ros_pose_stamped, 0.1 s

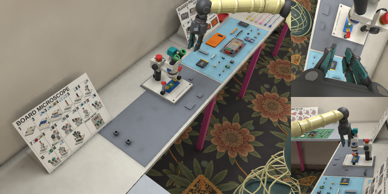R 659 -547 236, 8 17 -98, 88 -47 -1, 28. Camera 677 793 1204, 13 -67 -73, -98 -20 0
pose: {position: {x: 0.6591, y: -0.5473, z: 0.2358}, orientation: {x: -0.854, y: -0.512, z: -0.078, w: 0.051}}
gripper: {position: 0.0277}

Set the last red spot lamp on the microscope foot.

pose: {position: {x: 0.6581, y: -0.5492, z: 0.2380}, orientation: {x: -0.854, y: -0.512, z: -0.075, w: 0.052}}
